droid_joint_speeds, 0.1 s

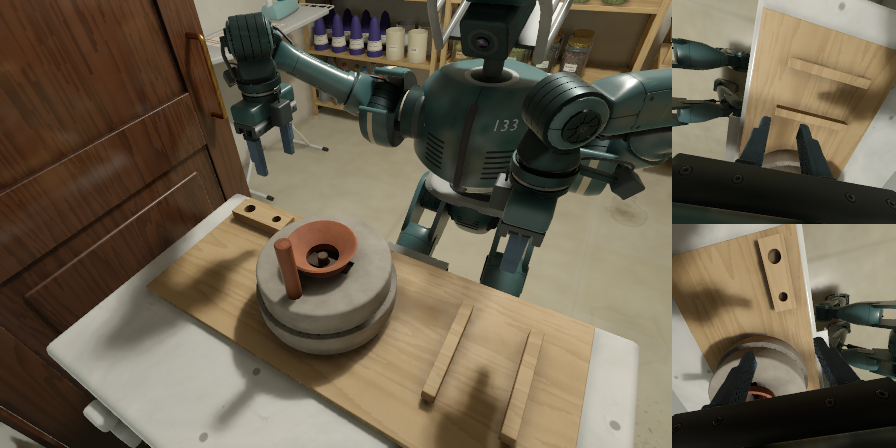R joints 144 55 -113 102 124 -106 135, 383 -280 216, 0 0 -100, -100 -1 0, 70. L joints 145 33 -121 101 -46 88 -34, 400 150 190, 0 -1 -100, 100 3 0, 33. Torso joints 254. Base. Camera 814 160 588, -60 -44 -67, -53 84 -8

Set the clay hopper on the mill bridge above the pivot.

done
